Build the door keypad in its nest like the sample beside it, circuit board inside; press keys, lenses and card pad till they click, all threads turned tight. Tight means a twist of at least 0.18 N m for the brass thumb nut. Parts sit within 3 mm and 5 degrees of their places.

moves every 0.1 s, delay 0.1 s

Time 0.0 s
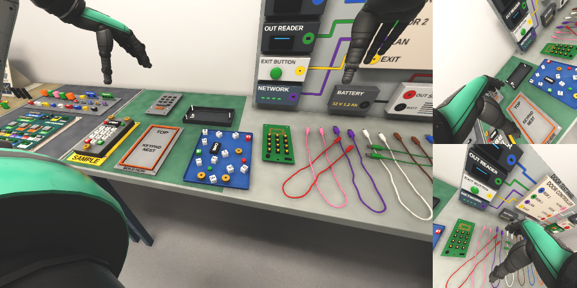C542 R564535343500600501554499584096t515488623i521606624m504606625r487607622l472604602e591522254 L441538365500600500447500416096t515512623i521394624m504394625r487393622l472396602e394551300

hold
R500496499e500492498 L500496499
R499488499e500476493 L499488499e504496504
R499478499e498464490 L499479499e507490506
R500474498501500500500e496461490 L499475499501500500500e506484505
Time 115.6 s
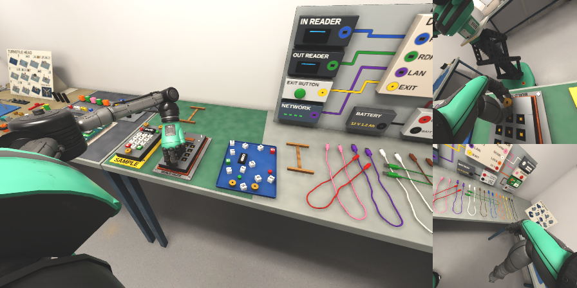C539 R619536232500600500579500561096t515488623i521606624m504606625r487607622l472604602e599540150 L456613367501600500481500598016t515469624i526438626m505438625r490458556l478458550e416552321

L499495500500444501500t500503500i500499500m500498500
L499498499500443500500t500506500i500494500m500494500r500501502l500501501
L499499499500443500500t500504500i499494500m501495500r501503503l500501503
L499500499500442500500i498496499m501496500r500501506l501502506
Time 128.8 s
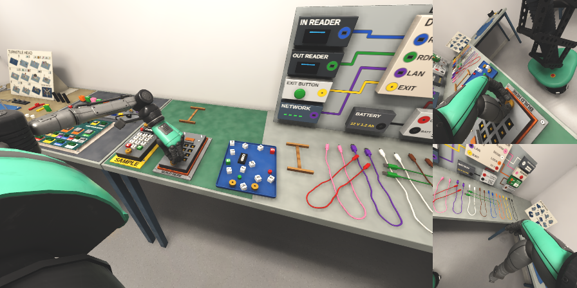C539 R619536232500600500579500561096t515488623i521606624m504606625r487607622l472604602e599540150 L456613367500600501423500564006t516462622i523442624m506440624r490458558l478458552e404548314

L498506501t501487495i499504499m500506497r500501501l501501501
L498504501500501501500t499501500i500496501m500498499r500502504l501502503
L497501500500474501500t498512502i500491502m500492501r500502507l500501505
L498498500500453501500t499514502i500489502m500491501r500501504l500501504
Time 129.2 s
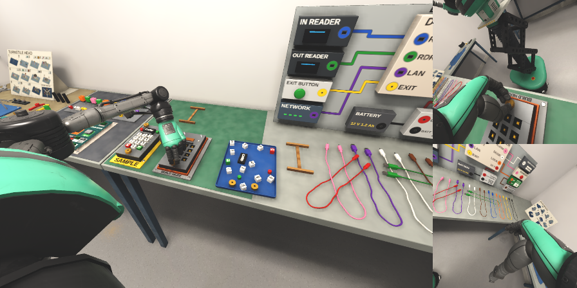C539 R619536232500600500579500561096t515488623i521606624m504606625r487607622l472604602e599540150 L456613367500600500452500588006t516462622i524442624m506440625r490458558l479460553e411551319

L499498499500443500500t499515502i500488502
L500498499500441500500t500507501i500496500m500497500r500500502l500500502
L500499499500441500500t500501500
L500499499500442500500i500502500r500500502
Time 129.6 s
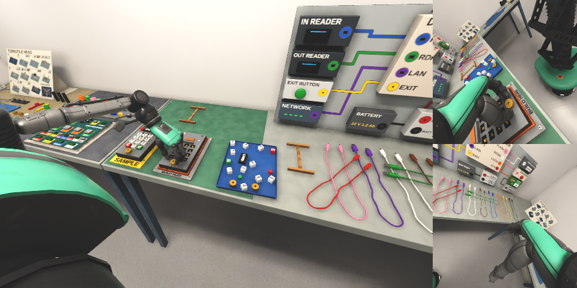C539 R619536232500600500579500561096t515488623i521606624m504606625r487607622l472604602e599540149 L456612367499600500405499533031t515476625i523430626m506431625r490459563l478461557e398542308

L499500499500450500500i500501500r500500502l501500501
L499500499500458500500t500499500
L499501499500462500500
L500500500501467500500l500501501
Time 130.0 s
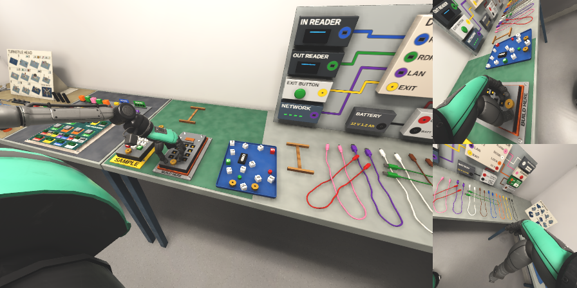C539 R619536232500600500579500561096t515488623i521606624m504606625r487607622l472604602e599540150 L456612367499600499408499461029t515475624i523432626m506431625r490459566l479460559e391528297

L501499499501473500500e501484496
L501499499500475500500
L501500499499475499500
L501501499499474500500
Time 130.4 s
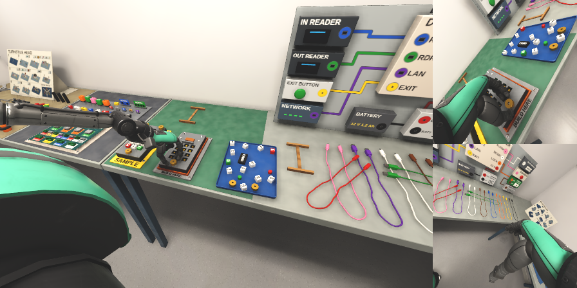C539 R619536232500600500579500561096t515488623i521606624m504606625r487607622l472604602e599540150 L456612367499600500433499426028t515475624i523432626m506431625r490459566l478461560e391521295

L500500500500470501500
L500500501500465501500
L500499501501461500500
L501500501500454501500
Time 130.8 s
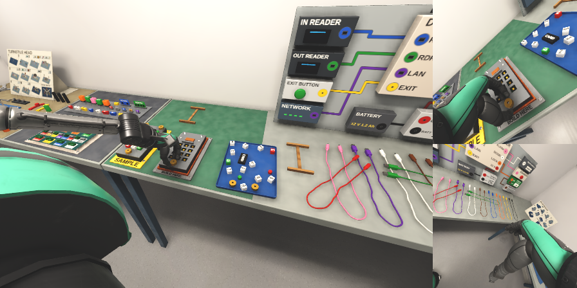C539 R619536232500600500579500561096t515488623i521606624m504606625r487607622l472604602e599540150 L456612366500600499470499405028t515475624i523432626m506431625r490459566l478461560e390523296

L500500501500450501500
L500500501500460501500
L500500501500475501500
L500500500500487501500
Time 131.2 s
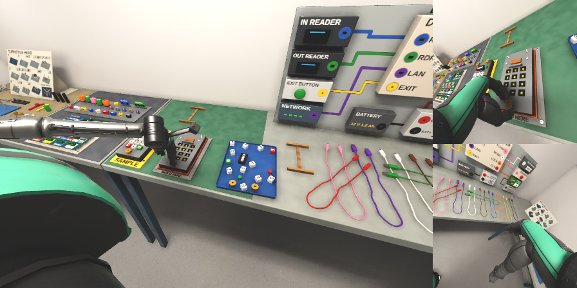C539 R619536232500600500579500561096t515488623i521606624m504606625r487607622l472604602e599540149 L456612367501600500533500405028t515475624i523432626m506431625r490459566l478461560e393535302

L500500499500494501500
hold
hold
L500500500499500500500
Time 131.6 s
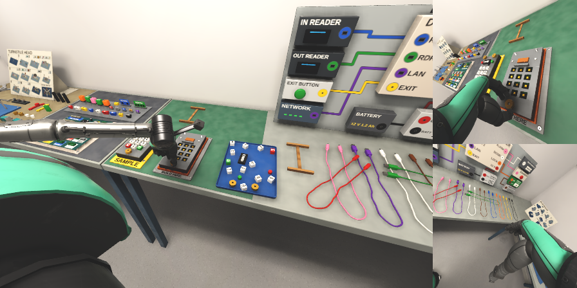C539 R619536232500600500579500561096t515488623i521606624m504606625r487607622l472604602e599540150 L456612367500600500544500410028t515475624i523432626m506431625r490459566l478461560e395538305

hold
hold
L500503501
L500506501
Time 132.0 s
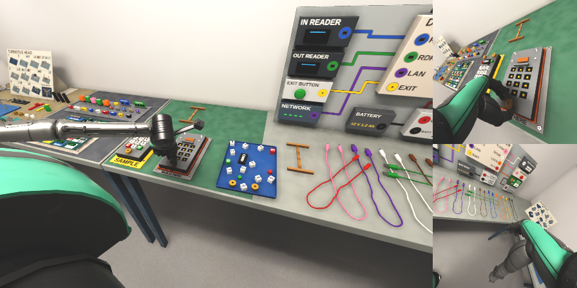C539 R619536232500600500579500561096t515488623i521606624m504606625r487607622l472604602e599540149 L456612367500600500544500410028t515475624i523432626m506431625r490459566l478461560e395539305

L500507500
L500505500t500497500i500503500m500503500
Lt500491500i500509500m500508500
Lt500493500i500507500m500506500
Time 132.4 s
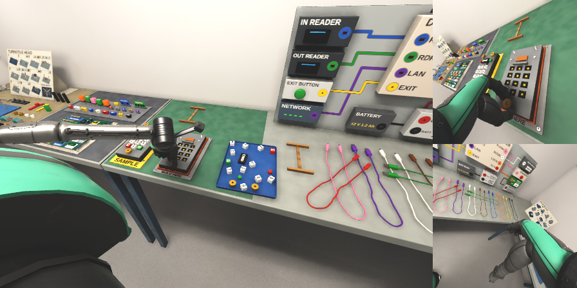C539 R619536232500600500579500561096t515488623i521606624m504606625r487607622l472604602e599540149 L456614367500600500544500410028t515475624i523432626m506431625r490459566l478461560e395540305

Lt501491498i500504499m500504499r500500499l501499499
Lt502482493i499507496m499506496r500500497l501499498
L500500500t503471487i498513494m499511494l501500497
L500499500500502500500t503471487i498514494m499512494r500500497l501500497
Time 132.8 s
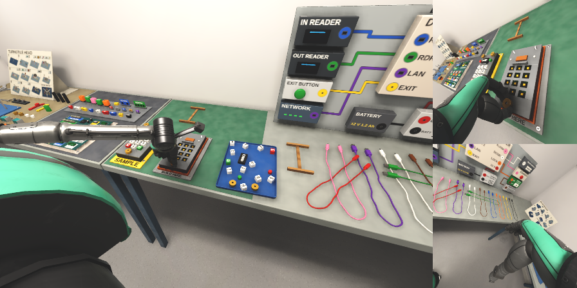C539 R619536232500600500579500561096t515488623i521606624m504606625r487607622l472604602e599540150 L456615367500600499544499410017t515469624i524437625m506437625r490459565l479461559e395540305

L500499501501514500500t504471488i497515495m500512495r500500497
L500499501501526499500i497515495r500500497l500500498
L499498501500533499500r500500497l500500498
L500499500500535499500r500500497l500500498
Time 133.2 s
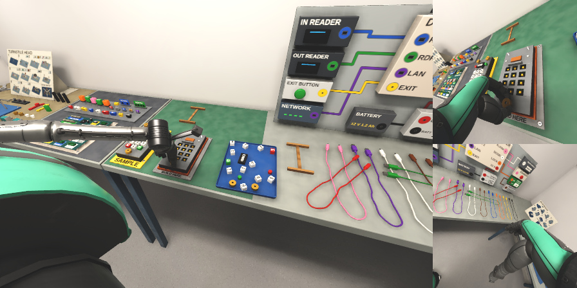C539 R619536232500600500579500561096t515488623i521606624m504606625r487607622l472604602e599540150 L456615367500600500527500404014t516467624i523439625m506439624r490460561l479461556e393535303

L500499501500535499500
L500499500500535499500t501472488r500499497l500499498
L500499500500534499500
L500499500500533499500
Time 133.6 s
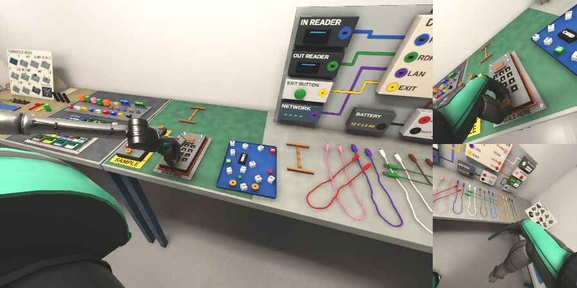C539 R619536232500600500579500561096t515488623i521606624m504606625r487607622l472604602e599540150 L456615367500600499482499402014t517467624i524438625m506439624r490460559l479461554e391525297

L500499501501529499500r499499499l500499499
L500499501501525499500
L501498501501522500500
L501498501501514500500t500472488r500499499l500499499
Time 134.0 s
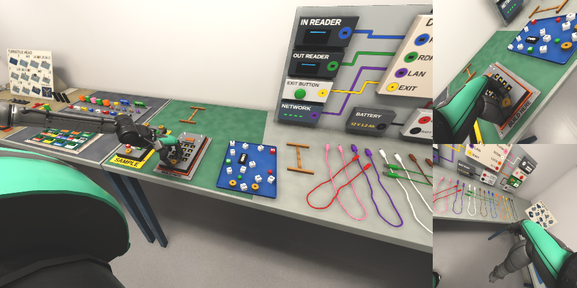C539 R619536232500600500579500561096t515488623i521606624m504606625r487607622l472604602e599540150 L456615367500600499438499422014t517467624i524438625m506439624r490458557l478459552e392520297

hold
hold
hold
L500499500500509500500
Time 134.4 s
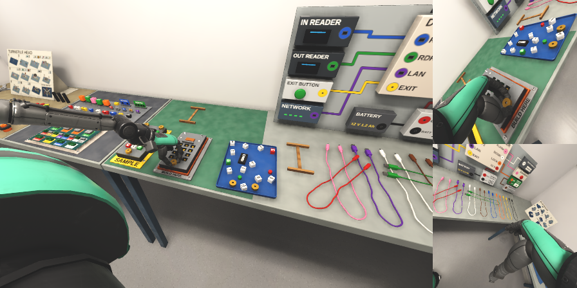C539 R619536232500600500579500561096t515488623i521606624m504606625r487607622l472604602e599540150 L456615367500600500429500430014t517467624i524438625m506439624r490457556l478458551e392521297

L500499500500518500500
L501499500500522500500
L501499500500522500500t498472487r500499500
L501499500500522499500
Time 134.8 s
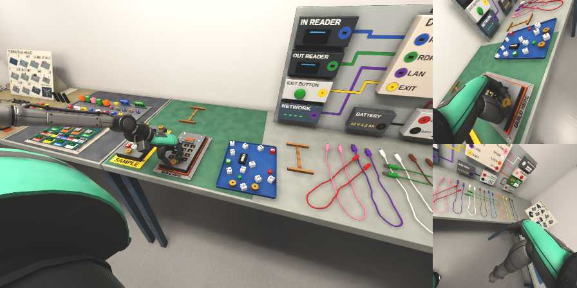C539 R619536232500600500579500561096t515488623i521606624m504606625r487607622l472604602e599540149 L456615367500600500416499445013t517467624i524438625m506439624r490457556l478458551e391525297

L501498500500522499500
L501498500500522500500
L501499500500521500500
L501499500500514500500t498473488
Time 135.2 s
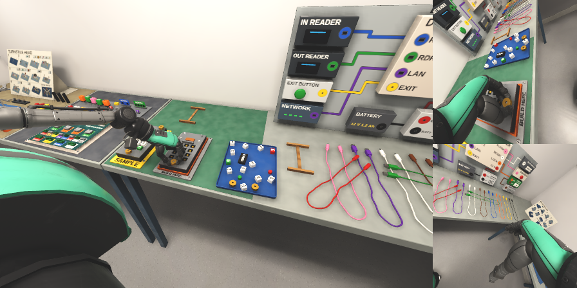C539 R619536232500600500579500561096t515488623i521606624m504606625r487607622l472604602e599540150 L456615367500600500404500473013t517466623i524438625m506439624r490457556l478458551e392531299

hold
hold
L501499500500511500500
L501499500500522500500
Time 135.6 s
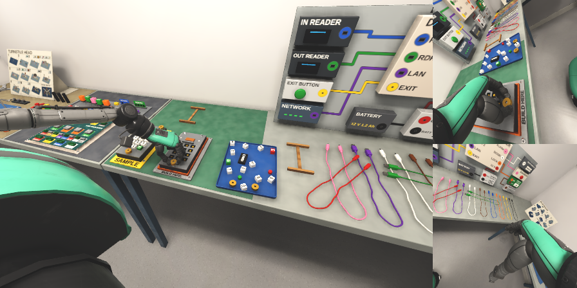C539 R619536232500600500579500561096t515488623i521606624m504606625r487607622l472604602e599540149 L456615367500600500401500485013t517466623i524438625m506439624r490457556l478458551e392533301

L501499500500526500500t496473488i498516494
L500499500500526500500
L500499499500527500500
L501498499500525501500
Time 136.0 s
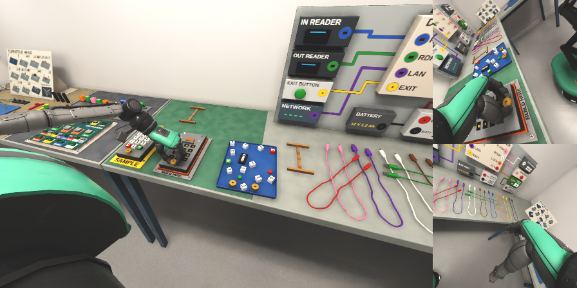C539 R619536232500600500579500561096t515488623i521606624m504606625r487607622l472604602e599540149 L456615367500600500402500517013t517466623i525438625m506439624r490457556l478458551e396539305

L501498499500516501500
hold
hold
Lt495480492i497512496m500507497
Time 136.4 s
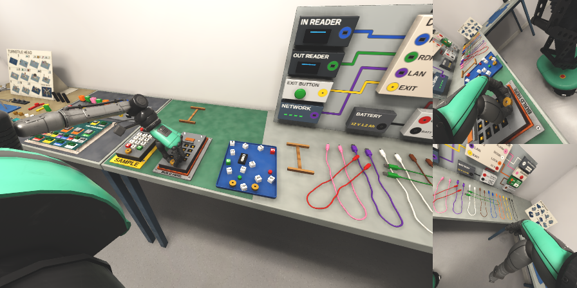C539 R619536232500600500579500561096t515488623i521606624m504606625r487607622l472604602e599540149 L456615367500600500408500539013t517466623i525438625m505440624r490457556l478458551e399544308

Lt498493498i499504499m500502499
L500497499t500501500i500499500m500499500
L500496499t500501500m500499500
L500494499500501500500t499502500i500499500m500498500
L500494499t499501500i500498500m500498500
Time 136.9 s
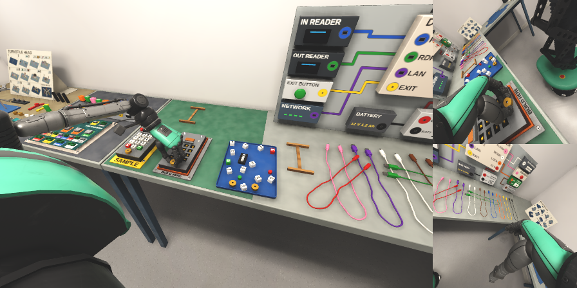C539 R619536232500600500579500561096t515488623i521606624m504606625r487607622l472604602e599540149 L456614367500600500408500539016t518468624i525436625m505438624r490457556l478458551e399544308

Lt500503500i500496500m500496500
L500499500t499504500i500497500m501497500r500500503l500501501
Lt498504501i499499500m501497501r500502506l501502505
Li499500500r500501504l500502504
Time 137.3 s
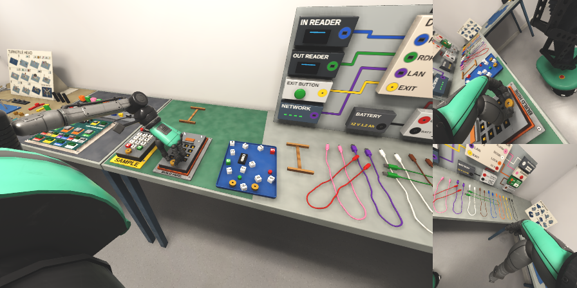C539 R619536232500600500579500561096t515488623i521606624m504606625r487607622l472604602e599540150 L456613367500600500408500540023t517471624i525432625m505434624r490457556l478458551e399544309

L500498500t498504500i499498500m500496501r500502505l501502506
L504488499m500497500r500501504
L510479496500501500500r500502503l501501504
L528484490r500500502
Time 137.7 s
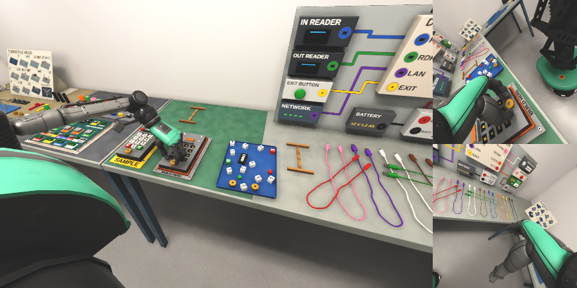C539 R619536232500600500579500561096t515488623i521606624m504606625r487607622l472604602e599540149 L457611367500600500408500540030t515476624i524431625m506431625r490459563l479461557e399543308

L547496484500502500500r500500502
L558502481499503500500
L559503481500503500500
L559504481500502500500
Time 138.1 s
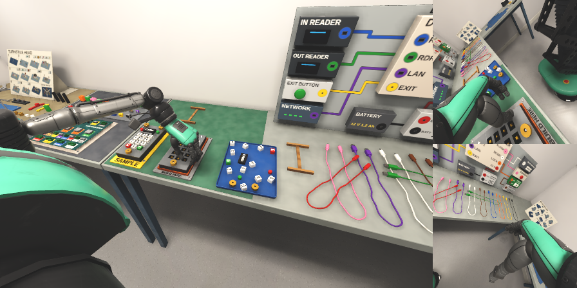C539 R619536232500600500579500561096t515488623i521606624m504606625r487607622l472604602e599540150 L474607361500600500410500543031t515477624i524430625m506430625r490459566l479461559e402547311

L558504480500502500500
L558504480500502499500
L558504480500502499500e532518516
L558504480500503500500e535516516
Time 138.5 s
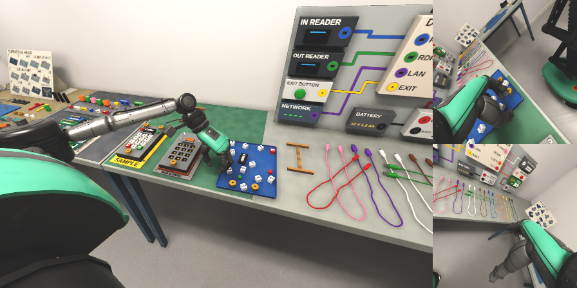C539 R619536232500600500579500561096t515488623i521606624m504606625r487607622l472604602e599540150 L499609353499600500411500545031t515477624i524430625m506430625r490459566l479461559e412556318

L556504481
L547506484501502499500
L535508488
L519509494
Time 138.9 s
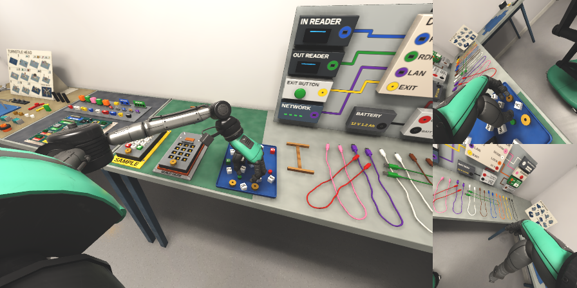C539 R619536232500600500579500561096t515488623i521606624m504606625r487607622l472604602e599540150 L522611345499600500413499548031t515477624i524430625m506430625r490459566l479461559e427562324

L507509497
L501507499
L500504500
L500502501
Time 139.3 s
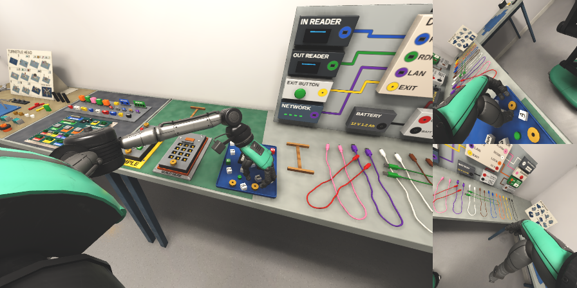C539 R619536232500600500579500561096t515488623i521606624m504606625r487607622l472604602e599540150 L527615343500600500413500549031t515477624i524430625m506430625r490459566l479461559e432565324

hold
hold
hold
L500507501
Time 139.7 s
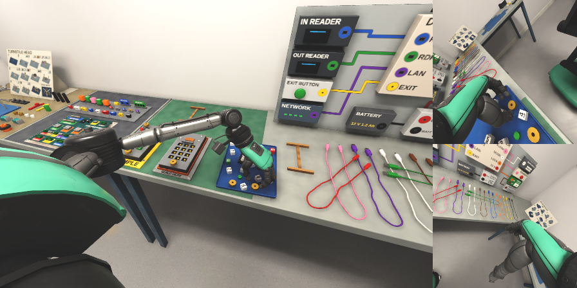C539 R619536232500600500579500561096t515488623i521606624m504606625r487607622l472604602e599540150 L527615343500600500413500549031t515477624i524430625m506430625r490459566l479461559e432565324

L501513501
L501516501
L500514501t500498500i500503500m500502500
L500509501t500492500i500509500m500508500
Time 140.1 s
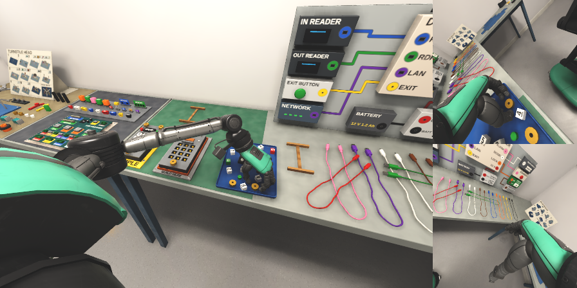C539 R619536232500600500579500561096t515488623i521606624m504606625r487607622l472604602e599540150 L528621344500600500413500549031t515476624i524430625m506430625r490459566l479461559e433567324

Lt500496500i500504500m500503500
Lt500495499i499502499m500502499r500500499l500499499
Lt501490497i499505498m500504498r500500497l500499498
Lt501490498l501500497
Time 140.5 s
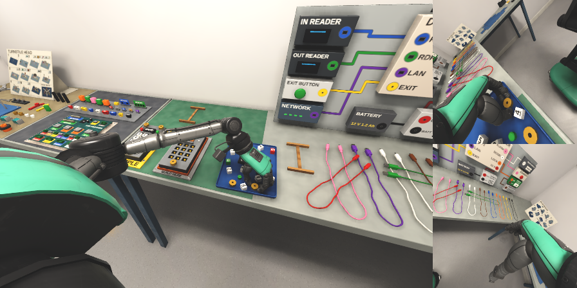C539 R619536232500600500579500561096t515488623i521606624m504606625r487607622l472604602e599540150 L528622344500600500413500549021t515471624i524435625m506435625r490459565l479461559e433568323

L500497500t500496500i500503500m500502500r500500497l501500497
L500485500t501497500i499504499r500500497
L499472501500499500500t501495499i499505499m500501500r500500497l500500498
L495463506500490500500t501493498i499506498m500502499r500500497l500500498
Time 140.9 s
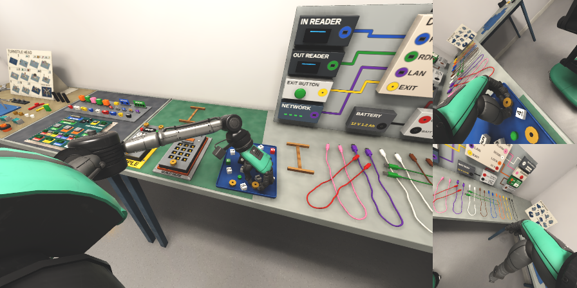C539 R619536232500600500579500561096t515488623i521606624m504606625r487607622l472604602e599540149 L528618344500600500413500549018t515469624i524436625m506437624r490459562l479461556e433567323

L489463513499479501500r500500497l500499498
L485475520499469500500t501492498i499507498m500503499l501499498e473481496
L482491523500464500500t502491498r500499498l500499498
L481499524500461500500t502490497i499507498m500504499r500499498l500499498
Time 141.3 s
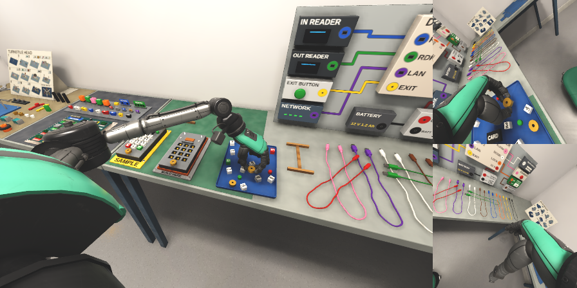C539 R619536232500600500579500561096t515488623i521606624m504606625r487607622l472604602e599540150 L523606351500600500401500516016t515469624i524436625m506438624r490460559l479460553e425561323

L481501524500460500500t502488497i499508498
L482500525500460500500r499499499l500499499
L481500525499461500500m500504499r499499499
L481500525499460500500i498509498
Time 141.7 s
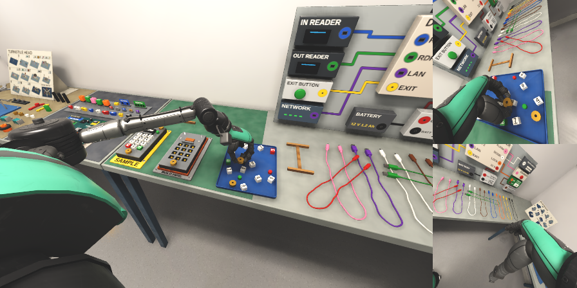C539 R619536232500600500579500561096t515488623i521606624m504606625r487607622l472604602e599540149 L515606361500600500408500460015t515468624i524436625m506439624r490458557l478459551e415556320

L481500525500460501500
L482500525500460501500
L482500525500460501500
L482500526500460501500
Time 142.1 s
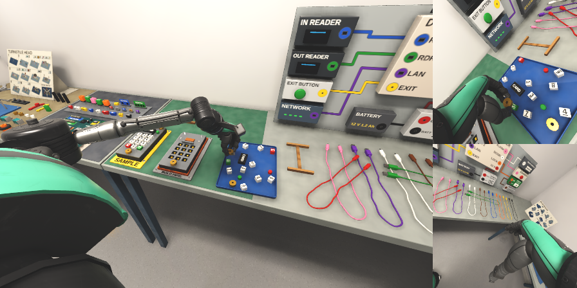C539 R619536232500600500579500561096t515488623i521606624m504606625r487607622l472604602e599540149 L507606372500600499446500416015t515468624i524437626m506439624r490458556l478458551e413556319

L482499526500460501500
L481499526500460501500e518506509
L481500525500460501500e522506510
L482500525500460501500e526508510
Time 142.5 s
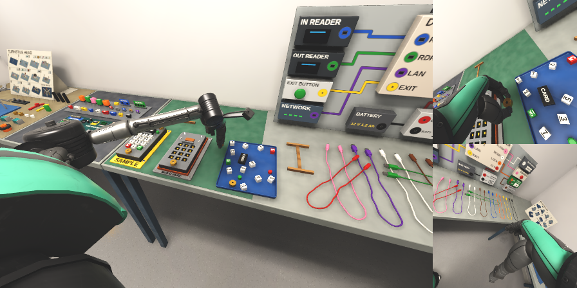C539 R619536232500600500579500561096t515488623i521606624m504606625r487607622l472604602e599540149 L498606383501600500501500400015t515468624i524437626m506439624r490458556l478458551e419558321

L482499526500460501500e529508510
L481499526500460501500e531506510
L481500526500460501500e535504510
L482500525500460501500e538502510
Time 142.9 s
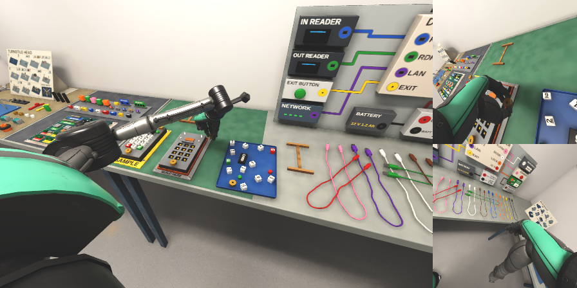C539 R619536232500600500579500561096t515488623i521606624m504606625r487607622l472604602e599540150 L490606394501600500556500417015t515468624i524437626m506439624r490458556l478458551e430561325

L482499525500460500500e541499510
L483499524500462500500e543495509
L485499522500466500500
L489503515500476500500
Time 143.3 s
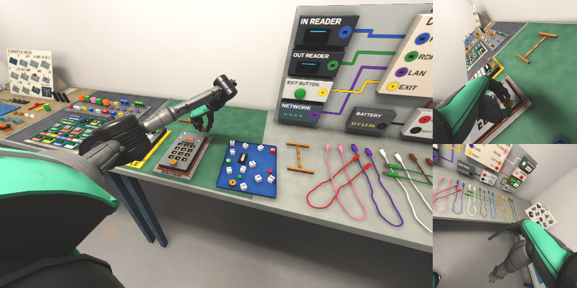C539 R619536232500600500579500561096t515488623i521606624m504606625r487607622l472604602e599540150 L482606404501600500592500460015t515468624i524437626m506439624r490458556l478458551e446561329

L494507508500486500500
L497510503500494500500t502490497i499508498m500503499r500499499
L499509501500498500500t502492498i499506498m500502499
L500507500
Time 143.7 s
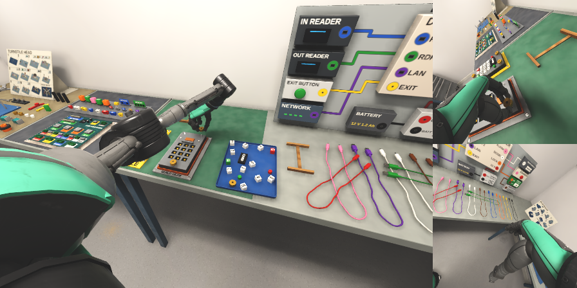C539 R619536232500600500579500561096t515488623i521606624m504606625r487607622l472604602e599540150 L480609407501600500598499478016t515468624i524437626m506439624r490457556l478458551e457558330

L501504500
Li499507498
hold
hold
L499504495
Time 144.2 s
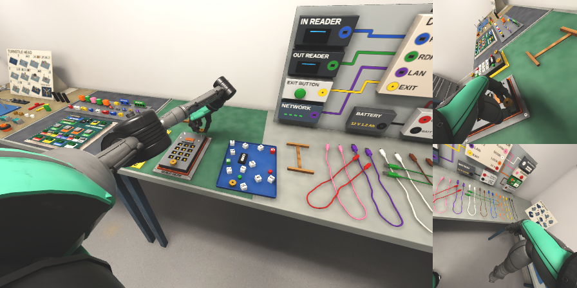C539 R619536232500600500579500561096t515488623i521606624m504606625r487607622l472604602e599540150 L480610407501600500598499478016t515469624i524437626m506439624r490457556l478458551e458559330

L498508492
L498508494
L499504498
L500504500
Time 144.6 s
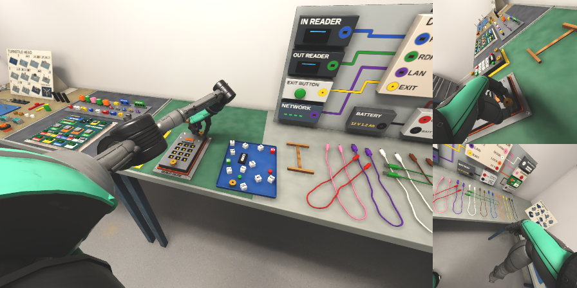C539 R619536232500600500579500561096t515488623i521606624m504606625r487607622l472604602e599540150 L479613405500600500598500478016t515469624i524437626m506439624r490457556l478458551e455561329

L500504500
L500504500
L500503499
L500503499t501490497
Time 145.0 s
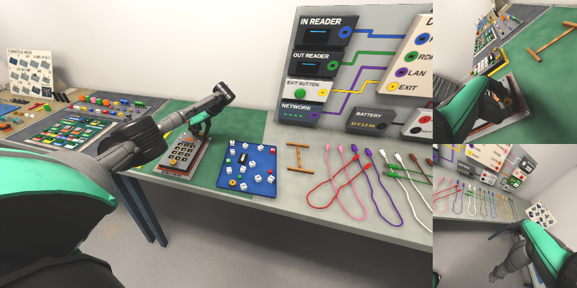C539 R619536232500600500579500561096t515488623i521606624m504606625r487607622l472604602e599540150 L479614405501600500598500478016t515469624i524437626m506439624r490457556l478458551e455562329

Lt501489497i498508498
Lt501488496i498509497m500503499
hold
L500503499499503500500t502485495i498511496m500505498
L499503499499520500500t503477491i498515495m500509496
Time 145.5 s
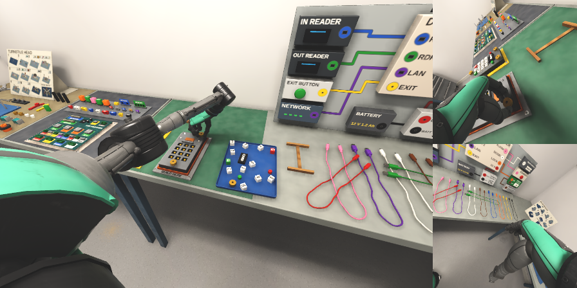C539 R619536232500600500579500561096t515488623i521606624m504606625r487607622l472604602e599540150 L479614405501600501598500478015t516468624i524436625m506439624r490457556l478458551e455562329

L499503499499539500500t503475490i498516494
L498503499500551500500e439501491
L498504499500556500500
L499504499499558500500
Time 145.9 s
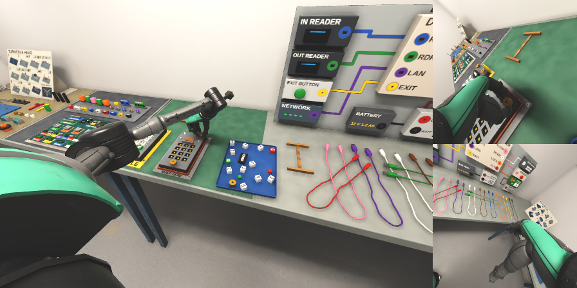C539 R619536232500600500579500561096t515488623i521606624m504606625r487607622l472604602e599540150 L479614406500600501570500429013t516467623i525437625m506440624r490457556l478458551e439564327

L499504499499559500500
L499504499499558499500
L500504499499557499500e470484489
L500503499500553499500e481485494
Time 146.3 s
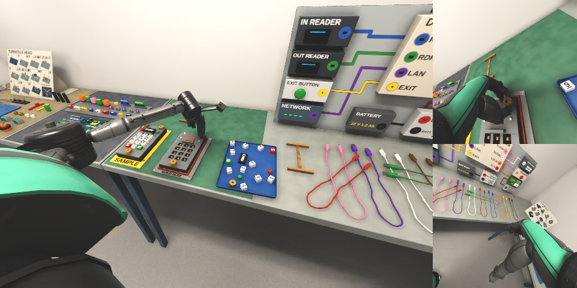C539 R619536232500600500579500561096t515488623i521606624m504606625r487607622l472604602e599540150 L478614406500600499494499400013t516466623i525437625m506439624r490457556l478458551e419559321

L500503499500547499500t502478491i496516494m499510496
L501503500500543499500
L501502500500542500500
L501502501501542500500
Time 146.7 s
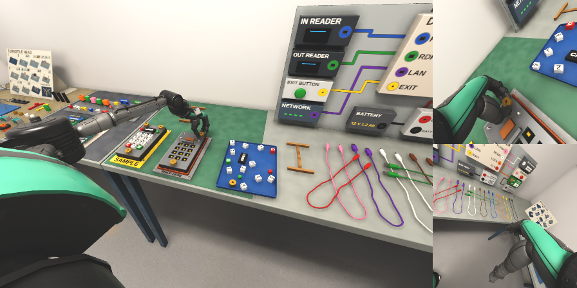C539 R619536232500600500579500561096t515488623i521606624m504606625r487607622l472604602e599540150 L478614406499600499433499426013t516466623i524437625m505440624r490457556l478458551e415555320

L501502501500541499500
L501502501500535499500
L501502501500529500500
L501501501500526500500
